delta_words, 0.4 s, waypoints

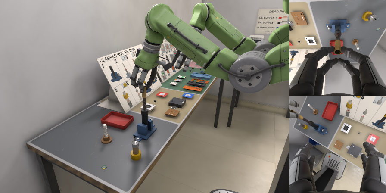R 150 261 883, -42 89 -19, 0 21 98, 126, tips 18 -74 147, 18 74 147, -18 74 147, -18 -74 147. L -23 280 699, -27 95 17, -55 0 -84, 13, tips 19 14 146, 18 -15 146, -18 -5 147, -18 7 146. Base. Camera 492, -1 42 91, 100 3 0

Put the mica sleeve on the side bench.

R right 0 L left 19 up 11 near 19 ccw 3 close 13t500494498i500507497m500509496r500490496 B500500500
